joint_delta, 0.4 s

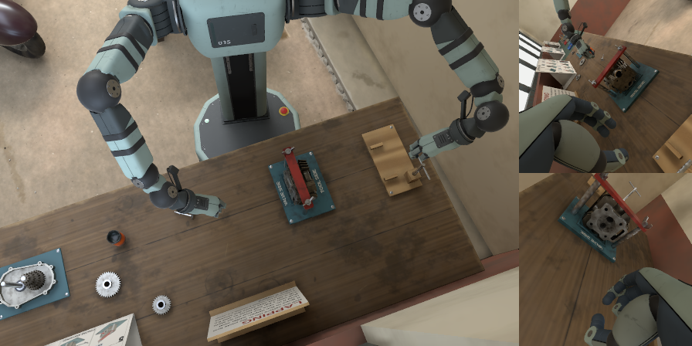R joints 116 22 18 88 -13 -29 -85, 529 -134 96, 0 -1 -100, 19 98 -1, 7, tips 15 25 91, 15 54 91, 5 36 62, -8 33 55. L joints 135 46 -9 61 -41 -77 -79, 488 443 248, -1 0 -100, -17 99 0, 25, tips 12 -20 104, 20 -59 105, 5 -58 105, -9 -34 55. Torso joints 805. Base. Camera 841 -5 1335, -31 2 -95, 13 99 -2

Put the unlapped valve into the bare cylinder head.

R498506499500495499496501t500500500i500500500m500500500r500500500 L507493491510498508503499t500500500i500500500m500500500r500500500 B507541500
